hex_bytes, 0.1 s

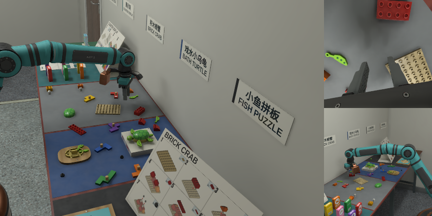R -136 763 1444, 5 100 2, -19 3 -98, 38. Camera 826, 4 50 87, 100 -8 0

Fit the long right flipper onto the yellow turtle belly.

8667018127FC807678A6B
